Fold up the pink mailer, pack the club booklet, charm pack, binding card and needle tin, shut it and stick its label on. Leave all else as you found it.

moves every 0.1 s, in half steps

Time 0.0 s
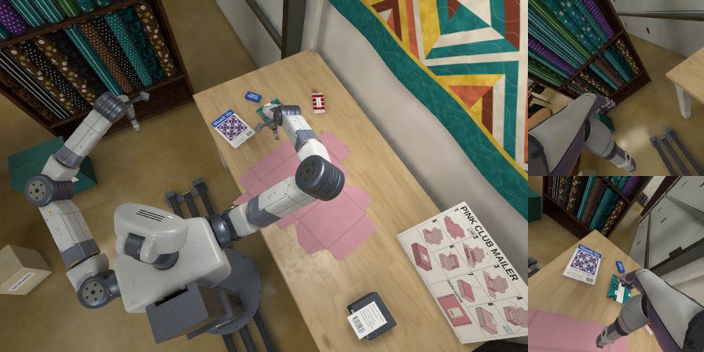C566 R501754420500600500455500589096t515488623i521606624m504606625r487607622l472604602e532672327 L373726412500600500545500411096t515512623i521394624m504394625r487393622l472396602e331708333

hold
Lt507496501i500497499m500499500
Lt537474501i501491496m500491499r500496499
Lt558443487i503475486m500478495r498487495l497496497
Lt550418467i505470479m500461483r496472485l494491493
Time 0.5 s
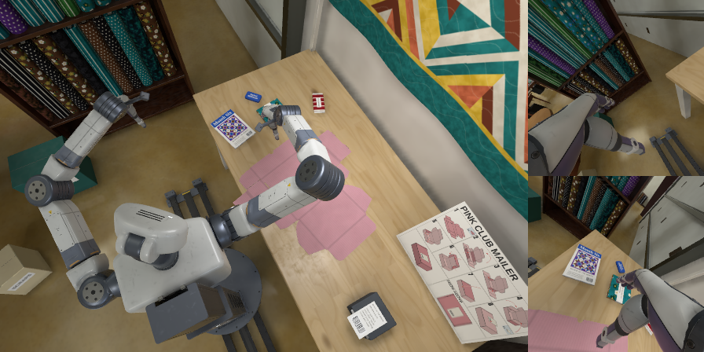C566 R501754420500600500455500589096t515488623i521606624m504606625r487607622l472604602e532672327 L373726412500600500545500411090t552489624i522385620m504384624r487388620l471395602e331708333

Lt511412453i505470475m500464479r496469480l490484486
Lt486438463i503484485r497479484l491484485
Lt480468480i501495495m500492491l494492492
Lt488489495i501498498m501500499
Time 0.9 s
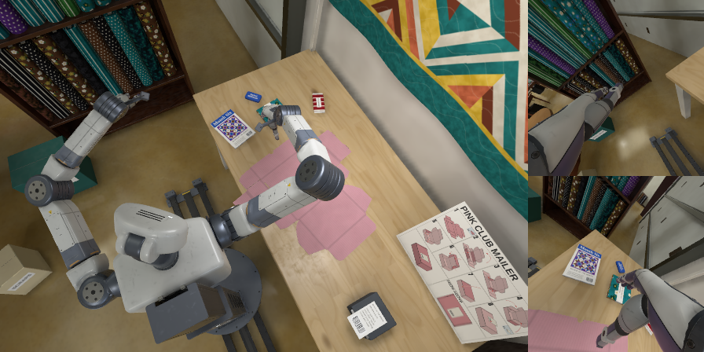C566 R501754420500600500455500589096t515488623i521606624m504606625r487607622l472604602e532672327 L373726412500600500545500411033t563401577i526359600m504348604r483358601l462381590e331708333

Lt494502505i501508508m501530520r500511509l499501500
Lt491511513i502519515m501585516r503557521l502525513
Lt483517516i502528519m501606475r506597494l511566504
Lt474517513m501577444r507588452l516577471
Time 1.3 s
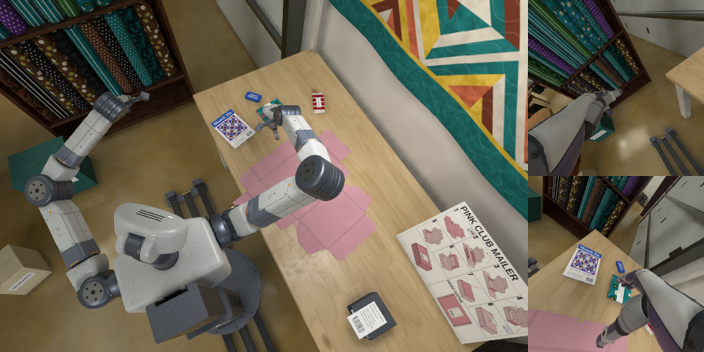C566 R501754420500600500455500589096t515488623i521606624m504606625r487607622l472604602e532672327 L373726412500600500545500411000t556412589i528377615m505432619r487416620l466412606e331708333

Lt477510506i501512506r503546440l512551450
Lt486506500i500504502l507516462
Lt493506496i500503501m500500493l503500486
Lt502507498m500499495r500500496l501499495
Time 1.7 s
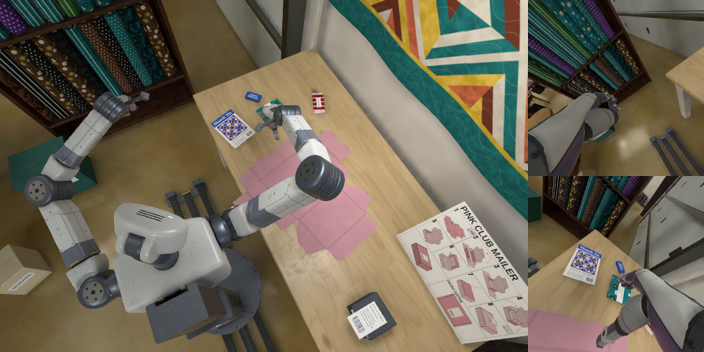C566 R501754420500600500455500589096t515488623i521606624m504606625r487607622l472604602e532672327 L373726412500600500545500411000t532416595i529389621m506461569r490462561l478464559e331708333

Rt507504501i500503499m500501500 Lt501503499i500501500r500500498l500498497
Rt537527501i501509496m500509499r500504499 Lt501503500
Rt558557487i503525486m500522495r499513495l497504497 Lt500502500l500500499
Rt551582467i505530479m500539482r497528485l494509493
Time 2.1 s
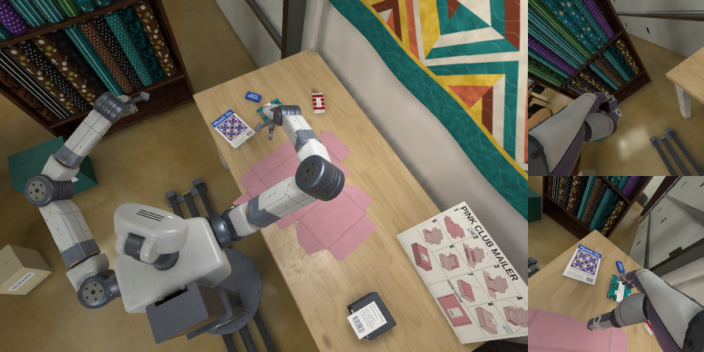C566 R501754420500600500455500589089t552512624i522615620m504616624r487612620l471605602e532672327 L373726412500600500545500411000t534422594i529390621m506459564r490462559l478462555e331708333

Rt511588453i505530475m500535479r496531480l490516486 Lt499500500
Rt486562464i503516485m501522484r496522484l491516485
Ri501505495m501507493r498509492l494508492
Rt486510496i501502498m500499501
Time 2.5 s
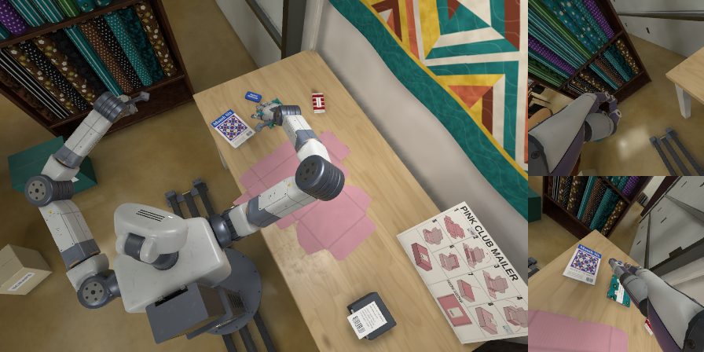C566 R501754420500600500455500589033t564599577i526641600m504651604r483642601l462619590e532672327 L373726412500600500545500411000t533422594i529390621m506459564r490462559l478463555e331708333

Rt496497506i501492508m500473518r500488509l499499500
Rt491489513i502481515m500417515r503439520l502475513
Rt484483516i502472519m501395474r506402492l511434504
Rt477483512m501422445r507413450l516423471
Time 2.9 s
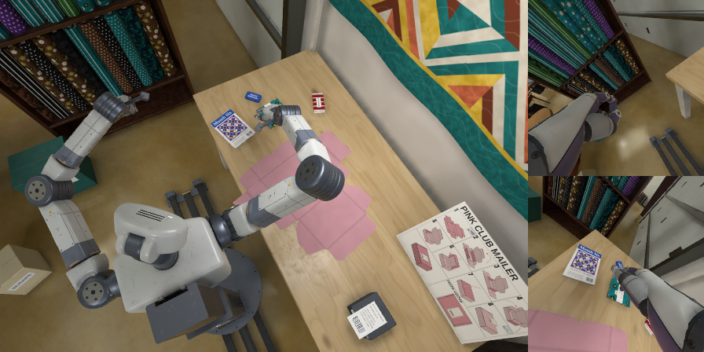C566 R501754420500600500455500589002t555594586i528628612m504593626r485604620l463603602e532672327 L373726412500600500545500411000t533422594i529390621m506459564r490462559l478463555e331708333

Rt482490506r503457439l512448452
Rt489496500i500495502l507485459
Rt497497500m500500493
Rt500497501m500501494r500500498l501502496
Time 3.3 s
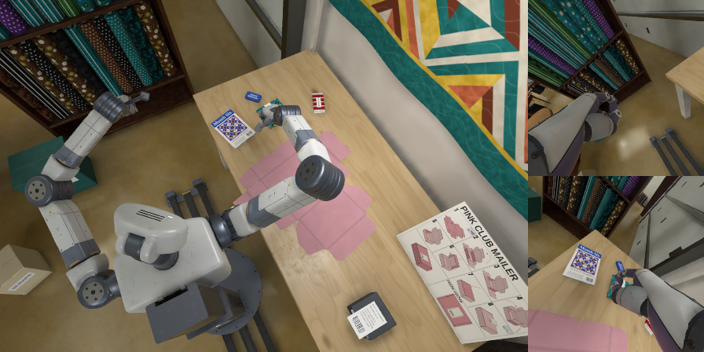C566 R501754420500600500455500589000t533581594i529610621m505540568r490538559l478537556e532672327 L373726412500600500545500411000t533422594i529390621m506459564r490462559l478463555e331708333

R500496500t500497501l501501498 L500496500
R500488500e500488500 L500488500e500488500
R500476500l500500499e500476500 L500476500e500476500
R500464500e501462502 L500464500e500464500
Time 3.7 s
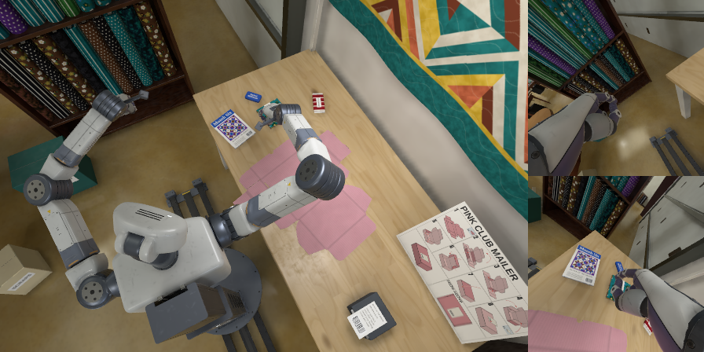C566 R501752420500600500455500589000t533578595i529610621m505541564r490538559l478538555e532670327 L373724412500600500545500411000t533422594i529390621m506459564r490462559l478463555e331706333

R500456500e500456500 L500456500e500456500
R500446500e499452496 L500446500e502448499
R500446500e499452496 L500446500e502450499
R500446500e499452496 L500446500e502450499
